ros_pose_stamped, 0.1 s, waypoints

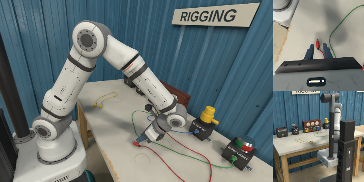R 390 -208 60, -20 49 -85, 92 40 1, 30. Base. Camera 81 -526 497, 55 72 -42, 82 -55 13
pose: {position: {x: 0.3897, y: -0.2081, z: 0.0604}, orientation: {x: -0.527, y: -0.804, z: -0.158, w: 0.227}}
gripper: {position: 0.0296}
base: {forward: 0.0000, left: 0.0000, turn_left: 0.000}

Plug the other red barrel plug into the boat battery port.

pose: {position: {x: 0.3877, y: -0.2097, z: 0.0556}, orientation: {x: -0.519, y: -0.809, z: -0.149, w: 0.232}}
